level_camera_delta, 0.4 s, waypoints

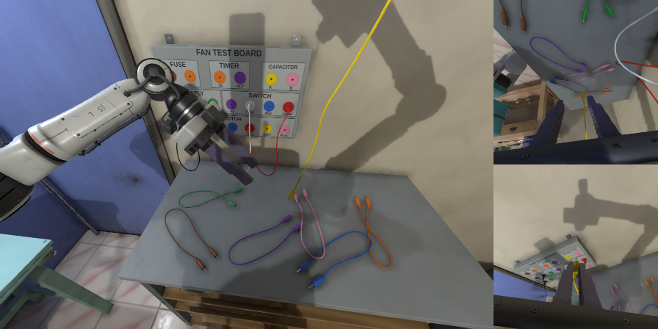R 183 -74 317, -14 59 80, 77 57 -28, 11. L 6 280 312, 68 71 -19, 26 0 97, 49. Base. Head 0 40. Camera 504, 0 64 77, 100 0 0

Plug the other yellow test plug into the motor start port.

R500484500501500500489 L500501500
